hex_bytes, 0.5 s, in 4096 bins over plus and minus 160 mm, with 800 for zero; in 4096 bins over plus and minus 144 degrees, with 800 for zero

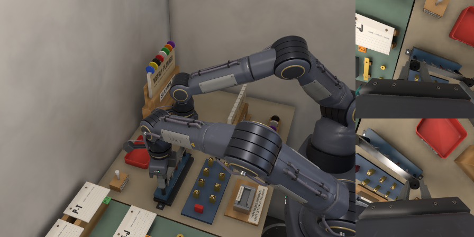R -6 861 859, 0 100 0, -36 0 93, 25. L -73 860 696, 0 100 0, 13 0 99, 25. Base. Camera 962, -2 66 75, 100 3 0

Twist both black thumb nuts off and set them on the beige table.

7FA7FC7F27FD80347AFFF8038047F2803800479FFF800800800
